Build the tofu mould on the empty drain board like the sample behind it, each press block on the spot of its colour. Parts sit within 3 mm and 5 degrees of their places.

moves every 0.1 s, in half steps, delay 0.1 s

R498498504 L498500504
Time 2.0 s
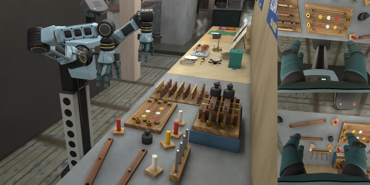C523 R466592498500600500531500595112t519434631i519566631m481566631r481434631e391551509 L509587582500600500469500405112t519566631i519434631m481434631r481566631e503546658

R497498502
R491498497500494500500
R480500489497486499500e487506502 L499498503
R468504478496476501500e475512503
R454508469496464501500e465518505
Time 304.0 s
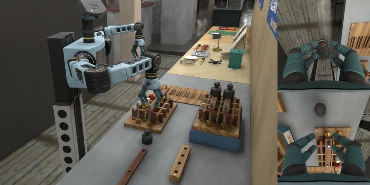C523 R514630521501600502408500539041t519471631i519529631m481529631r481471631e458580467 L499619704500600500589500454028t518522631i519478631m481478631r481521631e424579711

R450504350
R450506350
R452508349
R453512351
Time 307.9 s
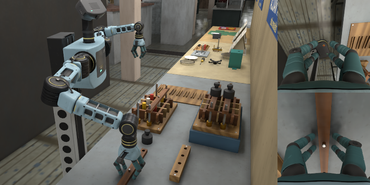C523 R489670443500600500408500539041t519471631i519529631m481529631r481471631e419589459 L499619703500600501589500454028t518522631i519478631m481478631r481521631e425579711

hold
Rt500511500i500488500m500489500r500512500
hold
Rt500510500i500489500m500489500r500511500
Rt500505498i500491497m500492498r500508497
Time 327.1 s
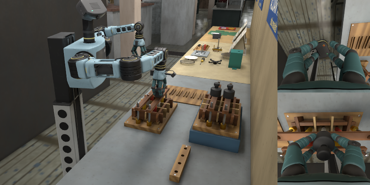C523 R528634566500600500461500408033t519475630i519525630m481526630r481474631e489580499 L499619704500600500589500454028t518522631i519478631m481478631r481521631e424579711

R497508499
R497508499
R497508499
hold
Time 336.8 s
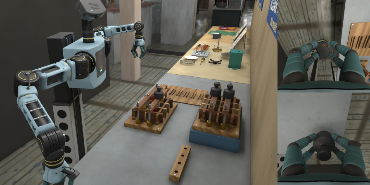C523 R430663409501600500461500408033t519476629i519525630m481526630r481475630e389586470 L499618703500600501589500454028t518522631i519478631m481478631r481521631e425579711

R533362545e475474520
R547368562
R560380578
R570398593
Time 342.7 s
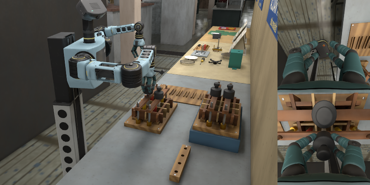C523 R513633573500600499461500408033t519476630i519525630m481526630r481475630e490587500 L499619704500600500589500454028t518522631i519478631m481478631r481521631e424579711

R496508498i502468486m502467485r502533485
R496510498i502468486m502467485r502533485
R497510499i502468486m502467485r502533485
R499510498i502468486m502467485r502533485
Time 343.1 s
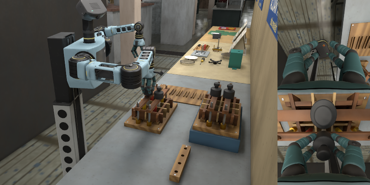C523 R513634572502600500461501408033t519476630i519525630m481526630r481475630e489588499 L499619704500600500589500454028t518522631i519478631m481478631r481521631e424579711

R499510498i502468486m502467485r502533485
R499510498i502468486m502467485r502533485
R497508499i502468486m502467485r502533485
R497502499i502468486m502467485r502533485
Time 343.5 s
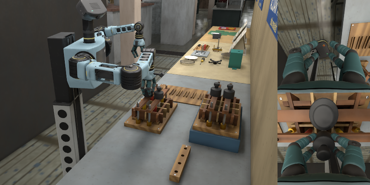C523 R513637572502600500461501408033t519476630i519525630m481526630r481475630e489589499 L499619704500600500589500454028t518522631i519478631m481478631r481521631e424579711

Ri502468486m502467485r502533485
Ri502468486m502467485r502533485
Ri502468486m502467485r502533485
Ri502468486m502467485r502533485
Ri502468486m502467485r502533485
R498502497t499509498i501483495m501482495r501518495
Rt500501500i500501500m500501500r500501500
Rt500498500i500502500m500502500r500498500
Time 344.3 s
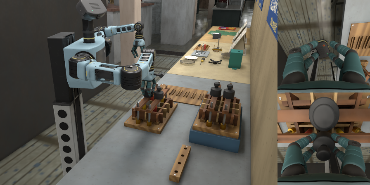C523 R513637573502600500461501408034t519475630i519525630m481526631r481474631e489590499 L499619704500600500589500454028t518522631i519478631m481478631r481521631e424579711

Rt500496500i500504500m500504500r500496500
Rt500490500i500509500m500509500r500491500
Rt500489500i500511500m500510500r500490500
R497498499i500507500m500507500
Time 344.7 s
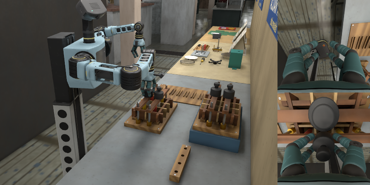C523 R513638572502600500461501408048t519468630i519532631m481533631r481468631e489590499 L499619704500600500589500454028t518522631i519478631m481478631r481521631e424579711

Rt500497500m500503500r500497500
hold
hold
R499492498
R498482497
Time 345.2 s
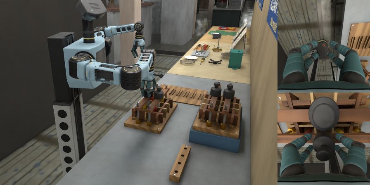C523 R513638573502600500461501408058t519463630i519537630m481537631r481463631e489590499 L499619704500600500589500454028t518522631i519478631m481478631r481521631e424579711

R498458497
R498428497
R497402488
R494384473e489426488
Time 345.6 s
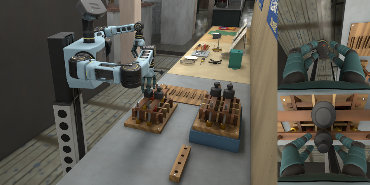C523 R513631572502600500461501408058t519463630i519537630m481537631r481463631e490587499 L499619704500600500589500454028t518522631i519478631m481478631r481521631e424579711

R491384448e476420468
R490394420e458418444
R486418394e443444423
R483442374
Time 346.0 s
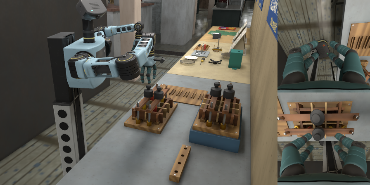C523 R512613564502600500461501408058t519463630i519537630m481537631r481463631e486576495 L499619704500600500589500454028t518522631i519478631m481478631r481521631e424579711

R482466363
R482484358
R482496358
R481506364
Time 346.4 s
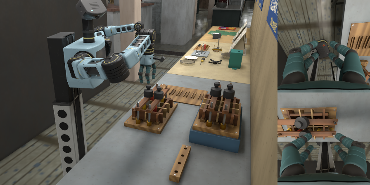C523 R510607543502600501461502408058t519463630i519537630m481537631r481463631e475573480 L499619703500600500589500454028t518522631i519478631m481478631r481521631e424579711

R483516379
R485526399
R490532427
R493530454
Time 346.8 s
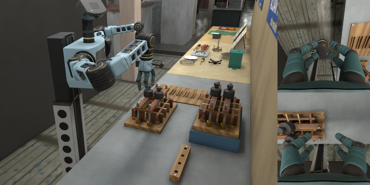C523 R508610525502600501461502408058t519463630i519537630m481537631r481463631e462578469 L499619703500600500589500454028t518522631i519478631m481478631r481521631e424579711

R494524477
hold
hold
hold
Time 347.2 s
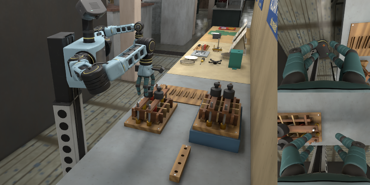C523 R507613521502600500461501408058t519463630i519537630m481537631r481463631e457580466 L499619703500600500589500454028t518522631i519478631m481478631r481521631e424579711

hold
hold
hold
hold
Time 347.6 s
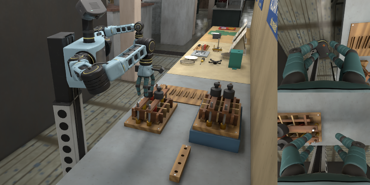C523 R507614521502600500461501408058t519463630i519537630m481537631r481463631e457580466 L499619703500600500589500454028t518522631i519478631m481478631r481521631e424579711

hold
hold
hold
hold
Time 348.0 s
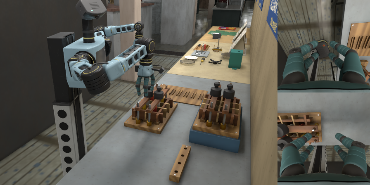C523 R507614521502600500461501408058t519463630i519537630m481537631r481463631e457580466 L499619703500600500589500454028t518522631i519478631m481478631r481521631e424579711

done
